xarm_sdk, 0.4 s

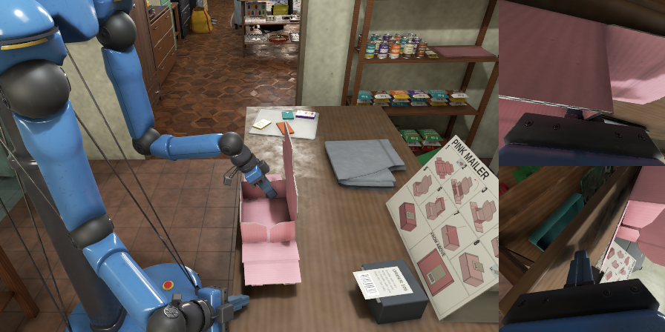R 453 -305 825, 62 62 -49, -4 64 77, 0. L 533 95 840, 58 -6 -81, -5 99 -11, 6. Base. Camera 504 -820 1571, -4 83 -56, 100 3 -2
right.set_servo_cartesian([453.1, -305.2, 825.0, 122.4, 24.7, 150.1])
right.set_gripper_position(0)
left.set_servo_cartesian([533.2, 94.5, 840.0, -172.4, 34.8, -172.8])
left.set_gripper_position(59)
base.move(0.0, 0.0, 0.0)

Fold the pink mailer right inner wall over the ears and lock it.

right.set_servo_cartesian([470.8, -269.9, 849.0, 122.3, 25.1, 149.2])
left.set_servo_cartesian([533.2, 94.3, 836.5, -174.0, 34.6, -173.6])
left.set_gripper_position(2)
base.move(-0.1, -0.1, 0.0)
